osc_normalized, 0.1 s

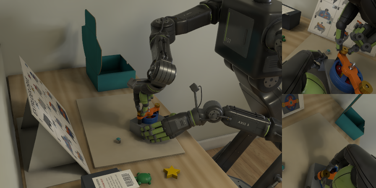R 477 43 911, 0 0 -100, 16 -99 0, 5, tips 16 33 124, 15 62 125, 7 45 63, -10 43 56, -22 42 51. L 423 50 848, 41 -74 -53, -88 -48 -1, 96, tips 16 15 121, 22 -111 120, 5 -111 124, -11 -103 122, -28 -104 103. Base. Camera 826 994 1529, -30 -83 -48, -95 32 5

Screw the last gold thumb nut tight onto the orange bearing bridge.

[0.004, -0.002, 0.003, 0.000, 0.000, 0.000, 1.00, 0.000, 0.000, 0.000, 0.000, 0.000, 0.000, 0.000, 0.000, 0.000, 0.000, 0.000, 0.000, 0.000, 0.000, 0.000, 0.000, -0.002, 0.000, 0.000, 0.000, 0.000, -1.00, 0.000, 0.000, 0.000, 0.000, 0.000, 0.000, 0.000, 0.000, 0.000, 0.000, 0.000, 0.000, 0.000, 0.000, 0.000, 0.000, 0.000, 0.000]
